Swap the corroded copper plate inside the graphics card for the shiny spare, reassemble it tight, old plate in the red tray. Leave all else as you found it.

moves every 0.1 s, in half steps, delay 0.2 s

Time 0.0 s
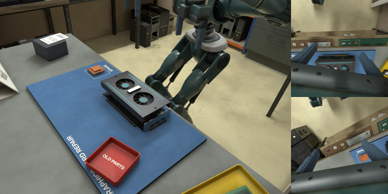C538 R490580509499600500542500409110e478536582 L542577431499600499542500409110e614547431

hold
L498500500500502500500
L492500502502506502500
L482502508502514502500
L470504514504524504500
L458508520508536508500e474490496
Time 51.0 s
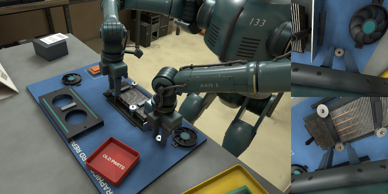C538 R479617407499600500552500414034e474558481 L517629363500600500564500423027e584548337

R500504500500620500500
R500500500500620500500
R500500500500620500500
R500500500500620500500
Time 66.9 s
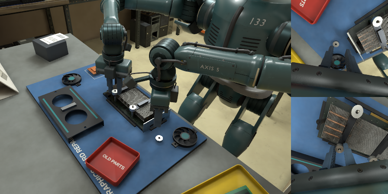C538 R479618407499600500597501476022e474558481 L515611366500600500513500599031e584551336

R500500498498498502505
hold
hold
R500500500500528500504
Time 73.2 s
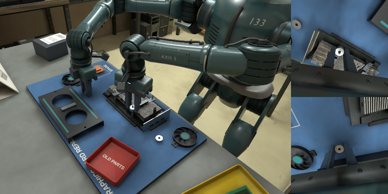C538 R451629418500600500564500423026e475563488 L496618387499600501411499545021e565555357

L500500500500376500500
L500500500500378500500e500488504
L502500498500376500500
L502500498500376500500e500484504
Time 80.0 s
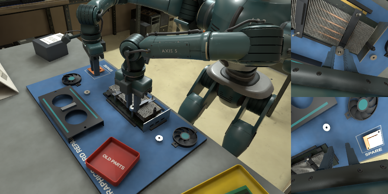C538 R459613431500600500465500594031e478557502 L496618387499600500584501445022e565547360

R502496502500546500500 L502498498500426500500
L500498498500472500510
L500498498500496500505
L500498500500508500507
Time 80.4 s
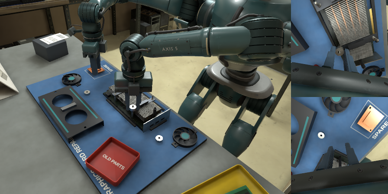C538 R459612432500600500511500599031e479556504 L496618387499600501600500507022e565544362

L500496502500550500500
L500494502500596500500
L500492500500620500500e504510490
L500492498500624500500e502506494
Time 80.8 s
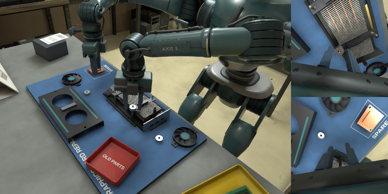C538 R459612432500600500512500599031e479556504 L496617387500600501599501486034e565544361

L500494500500624500500e502508494
L500498500500624500500
L500500502500622500500
L500500502500622500500e502512494
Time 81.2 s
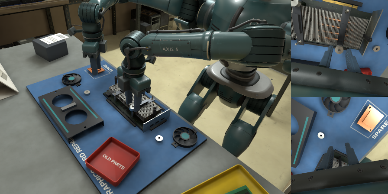C538 R459612432500600500512500599031e479556504 L496616387499600501551501414034e565547359

L500502500500622500500
L500500498498624500500
L500500500498624500500e500508498
L500500500500622500500
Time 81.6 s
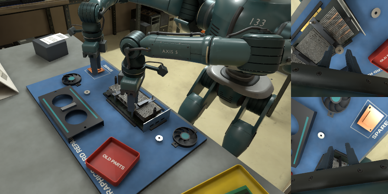C538 R459612432500600500512500599031e479556504 L496616387499600501464501407034e565550358

L500500502500624500500
L500500500500624500500e500512496
L500500500500622500500
L500500500500622500500e498504500
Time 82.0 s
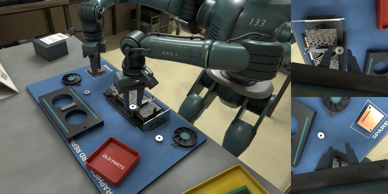C538 R459612432500600500512500599031e479556504 L496616387499600501409499459034e565553357

L500502500500624500500
L500500500498624500500
L500504500498624500500e498508500
L500508502500624500500
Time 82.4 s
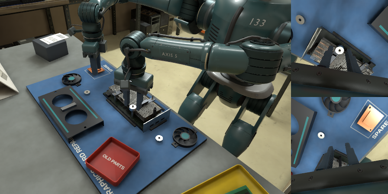C538 R459612432500600500512500599031e479556504 L496616387499600501417499556034e565554356

L500510502500622500500
L500510500500614500466e498508500
L500506498500574500500e502502498
hold
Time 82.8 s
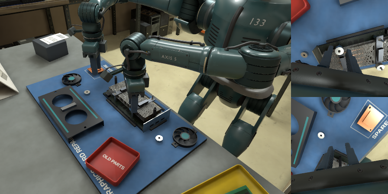C538 R459612432500600500512500599031e479556504 L496617387499600501481499598034e565557356

L500500500500504500500
L500500500500492500500
L500500500500450500500
L500500500500404500500
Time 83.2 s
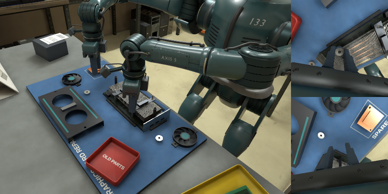C538 R459612432500600500512500599031e479556504 L496618387499600501513500599022e565558356

L500500500500382500500e500492502
L500500500500376500500
L500500500500376500500e502488502
L500500500500376500500
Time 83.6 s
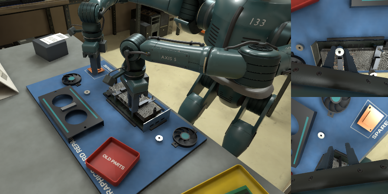C538 R459612432500600500512500599031e479556504 L496618387499600500458499591022e565557356

L500500500500378500500e502488502
L500500500500376500500
L500500500500374502500
L500500500500374502500e502490500
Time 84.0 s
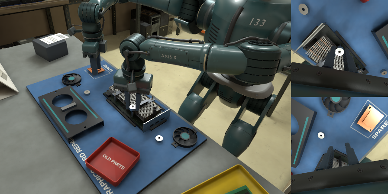C538 R459612432500600500512500599031e479556504 L496618387500600500401500513022e565555357

L500500500500378500500
L500500500500376500500e500488504
L502500498500376500500
L502498498500376500500e500484504
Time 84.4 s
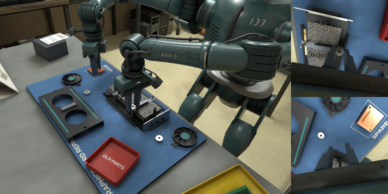C538 R459612432500600500512500599031e479556504 L496618387500600500428500430022e565553357

L502498500500376500500
L502498500500376500500e502484504
L502498500500378500500
L502498500500378500500e498482508
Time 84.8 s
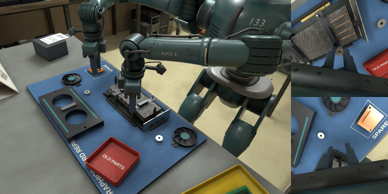C538 R459612432500600500512500599031e479556504 L496618387500600501511501401022e565551358

L502498500500376500500
L502498500500376500500
L502498498500376500500e500482508
L502498498500384500500
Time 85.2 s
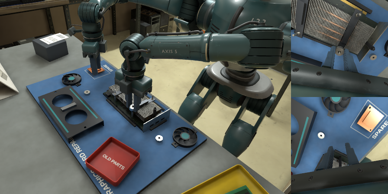C538 R459612432500600500512500599031e479556504 L496618387500600501584501446022e565548360

L502498498500424500500
hold
hold
hold
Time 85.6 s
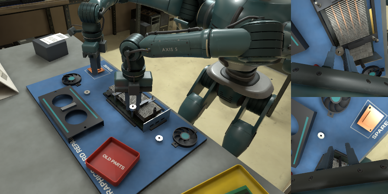C538 R459612432500600500512500599031e479556504 L496618387500600501600500509022e565545361

L500498498500500500510
L500498498500500500505
hold
L500500500
L500498502500528500507
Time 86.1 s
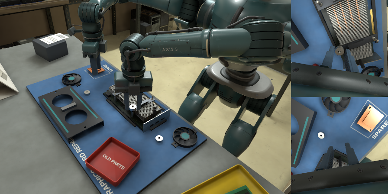C538 R459612432500600500512500599031e479556504 L496618387500600501599500510027e565545361

L500494502500576500500e502504496
L500492500500610500500
L500490500500622500500
L500494500500622500500e502512492
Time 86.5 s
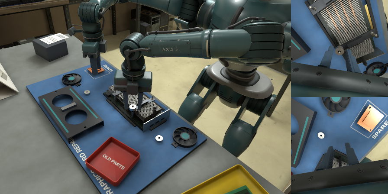C538 R459612432500600500512500599031e479556504 L496617387499600501600501496032e565545360

L500498500500622500500
L500500500500624500500e500510496
L500500500500624500500
L500500500500622500500
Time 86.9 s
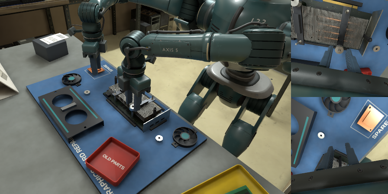C538 R459612432500600500512500599031e479556504 L496616387499600501551501414034e565548359

L500500500500622500500e500510496
L500500500500622500500
L500500500498624500500
L500502500500624500500e500508498
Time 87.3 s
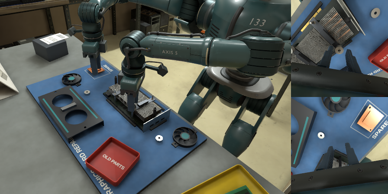C538 R459612432500600500512500599031e479556504 L496616387500600501465501406034e565551357

L500500500500624500500
L500498502500624500500
L500500502500624500500e500510498
L500500500500622500500
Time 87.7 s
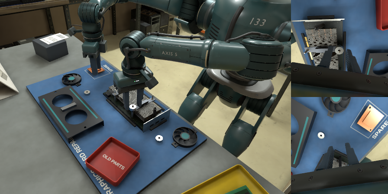C538 R459612432500600500512500599031e479556504 L496616387499600501405500469034e565553357

L500500500500624500500e502504498
L500504500500624500500
L500506500500626500500
L500508500500624500500e500512498
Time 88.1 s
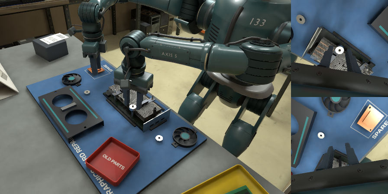C538 R459612432500600500512500599031e479556504 L496615387500600501411499545034e565555356

L500510500500622500500e500504500
L500508500500596500466
L500504500500550500500
hold
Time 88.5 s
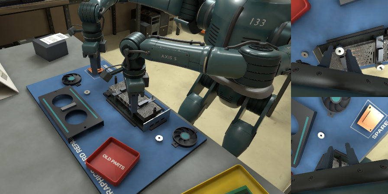C538 R459612432500600500512500599031e479556504 L496617387500600501492499600034e565557356

hold
L500500500
hold
L500500500500472500500
L500500500500426500500
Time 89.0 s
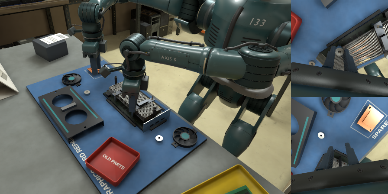C538 R459612432500600500512500599031e479556504 L496618387500600501514499599022e565558356

L500500500500390500500e502494500
L500500500500378500500
L500500500500376500500
L500500500500376500500e500490502
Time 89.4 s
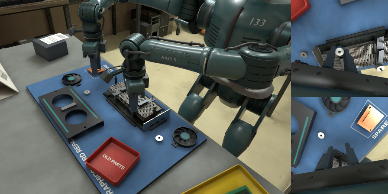C538 R459612432500600500512500599031e479556504 L496618387500600501468499595022e565557356

L500500500500376500500
L500500500500378500500
L500500500500378500500e498488504
L500500500500376500500
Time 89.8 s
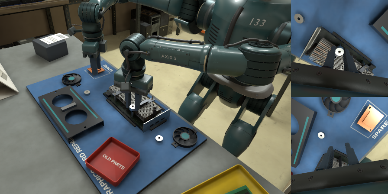C538 R459612432500600500512500599031e479556504 L496618387500600501406499534022e565556357

L500500500500376500500
L500500500500376500500e502488502
L500500500500374500500
L500500500500378500500
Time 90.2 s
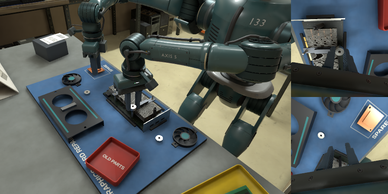C538 R459612432500600500512500599031e479556504 L496618387499600501414500449022e565554357

L500500500500376500500e502486504
L502500500500376500500
L502500500500376500500
L502500500500378500500e500484506
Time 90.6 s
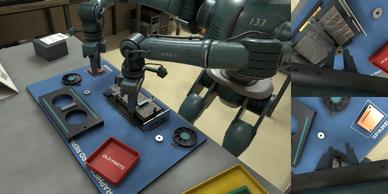C538 R459612432500600500512500599031e479556504 L496617387499600501488501401022e565551358

L502500500500378500500
L502500500500374500500
L502500500500374500500e500482508
L500500500500376500500
